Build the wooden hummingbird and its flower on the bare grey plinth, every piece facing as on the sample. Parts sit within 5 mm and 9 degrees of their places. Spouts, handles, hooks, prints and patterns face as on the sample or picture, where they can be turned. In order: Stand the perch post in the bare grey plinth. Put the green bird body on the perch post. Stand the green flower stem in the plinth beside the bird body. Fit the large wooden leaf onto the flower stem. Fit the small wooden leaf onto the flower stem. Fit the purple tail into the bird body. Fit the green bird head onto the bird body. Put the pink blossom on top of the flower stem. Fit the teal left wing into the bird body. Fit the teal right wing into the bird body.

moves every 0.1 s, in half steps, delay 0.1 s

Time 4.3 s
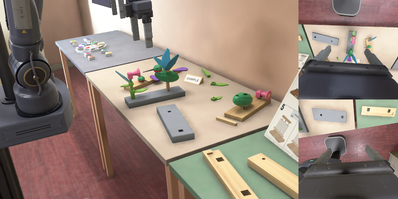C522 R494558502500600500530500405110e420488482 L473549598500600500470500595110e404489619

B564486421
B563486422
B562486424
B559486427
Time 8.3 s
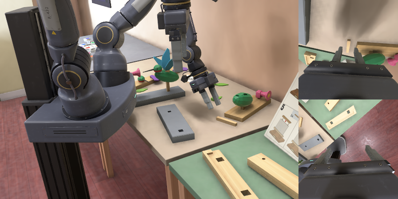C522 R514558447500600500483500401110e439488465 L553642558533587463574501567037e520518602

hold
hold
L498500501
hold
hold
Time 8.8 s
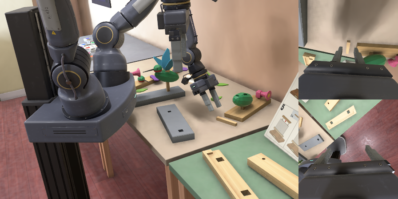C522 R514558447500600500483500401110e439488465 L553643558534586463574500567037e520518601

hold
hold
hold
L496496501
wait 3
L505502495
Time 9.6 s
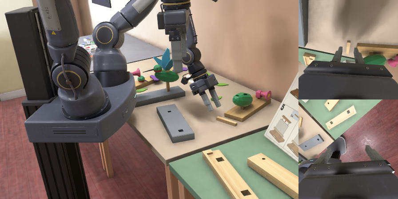C522 R514558447500600500483500401110e439488465 L553643558534586463574500567037e520518601

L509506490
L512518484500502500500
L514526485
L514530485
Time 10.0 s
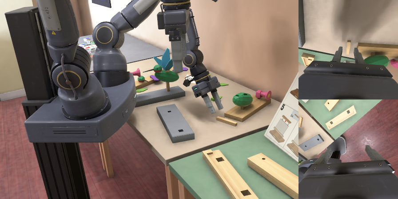C522 R514558447500600500483500401110e439488465 L556647555533587463575500566037e523522599

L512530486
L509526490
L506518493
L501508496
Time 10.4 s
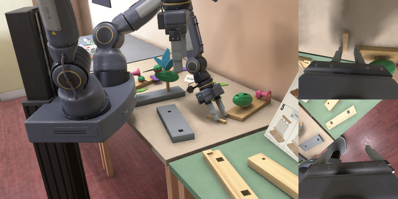C522 R514558447500600500483500401110e439488465 L558652553533587463575500567037e526527595

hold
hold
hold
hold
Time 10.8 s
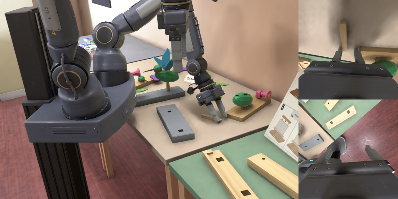C522 R514558447500600500483500401110e439488465 L558653552533587463575500567037e526527595

L495490505
L491478510
L486464515
L478454522
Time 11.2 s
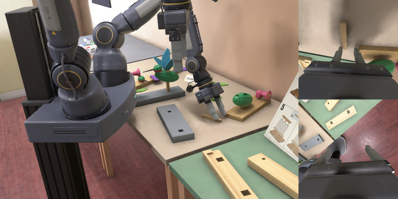C522 R514558447500600500483500401110e439488465 L556649554534586463575500567037e524524597

L470450530
L461458534
L450476537500498500500
L444494538
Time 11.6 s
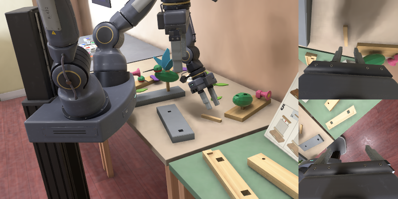C522 R514558447500600500483500401110e439488465 L549640561534587463574500567037e517515603

L459510525
L481518510
L493514502
hold
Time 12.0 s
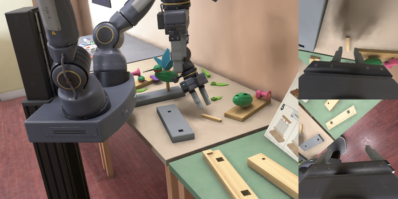C522 R514558447500600500483500401110e439488465 L543643564534587463574500567037e518516603

hold
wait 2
L495496503
L490494506500498500500
L484492508500494500500
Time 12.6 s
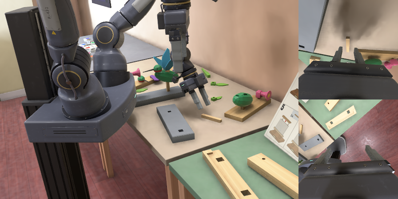C522 R514558447500600500483500401110e439488465 L543643564534587463574500568037e518516604

L481494510500490500500
L488500505500492500500
L498506501500496500500
L500506500
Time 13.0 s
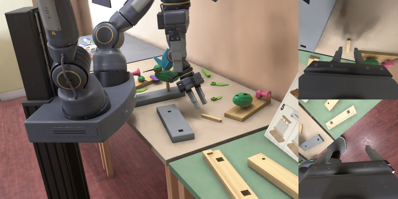C522 R514558447500600500483500401110e439488465 L540643566536587465570500571037e518515602

L500502500
hold
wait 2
L500504498
L503512495
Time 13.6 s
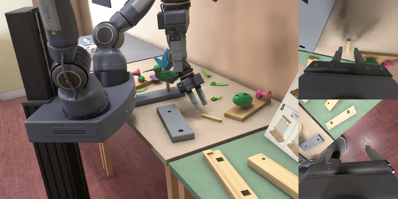C522 R514558447500600500483500401110e439488465 L541643565536587465570500571037e518516601

L508522492
L513530489
L513532487
L511530488
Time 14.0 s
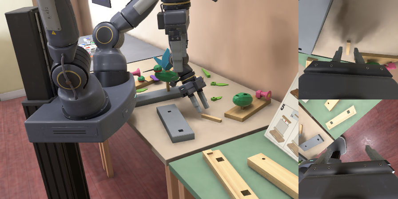C522 R514558447500600500483500401110e439488465 L543648563536587465570500571037e523522598

L508522492
L505514495
L501506496
hold
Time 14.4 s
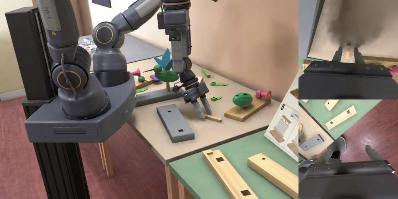C522 R514558447500600500483500401110e439488465 L545653562536587465570500571037e525525596

hold
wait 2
L500500502500500500463
hold
hold
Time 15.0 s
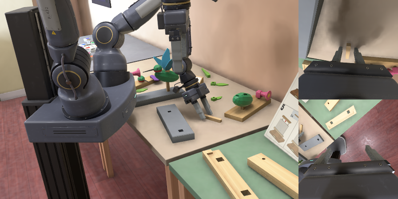C522 R514558447500600500483500401110e439488465 L545653562536587465570500571031e525525596

L498498500
hold
hold
L498492501
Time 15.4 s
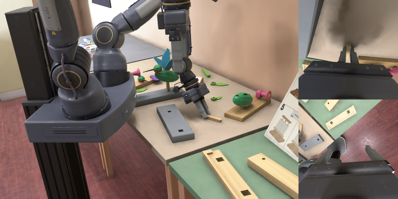C522 R514558447500600500483500401110e439488465 L545653561536587465570500571012e525525596

L498482501
L496470501499498506500
L491462502498494516500
L485458504499488531500
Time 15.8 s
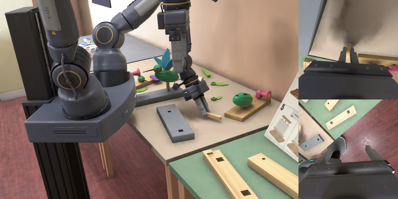C522 R514558447500600500483500401110e439488465 L544648562532588465568504573012e521520599

L478458505498484541500
L471462508501482548500
L469466509503482548500
L465470508503480548500
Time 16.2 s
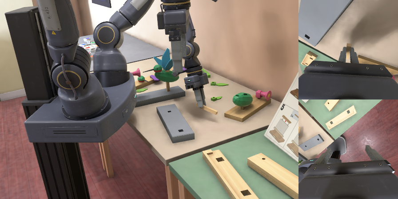C522 R514558447500600500483500401110e439488465 L539640563507595469554523581012e515515611

L463472508504480550500
L461474509506480551500
L461476509509480549500
L461478509511482548500
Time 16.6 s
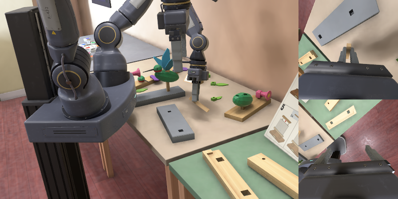C522 R514558447500600500483500401110e439488465 L532635565478593471531534589012e515515614

L461478509513482548500
L458478511515482549500
L458480511515482547500
L458478511517484547500
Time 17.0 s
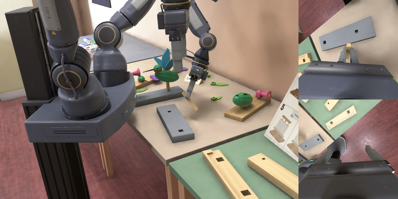C522 R514558447500600500483500401110e439488465 L524630567450583476507532595012e518518611

L458480512520484546500
L456482512522486546500
L451484515522486546500
L454488513521490542500
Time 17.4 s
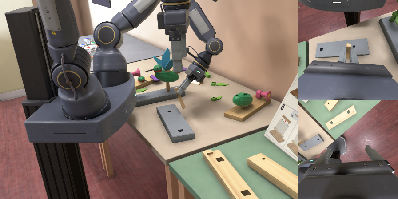C522 R514558447500600500483500401110e439488465 L515626569427566480488516598012e522523607

L454494513520492538500
L463502510516494528500
L476510507510496517500
L489512503504498507500
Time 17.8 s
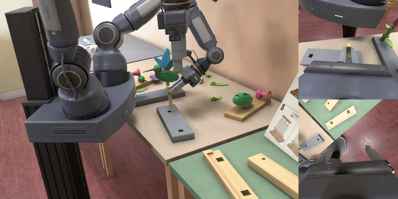C522 R514558447500600500483500401110e439488465 L507627571416551483481501598012e526529604

hold
hold
hold
hold
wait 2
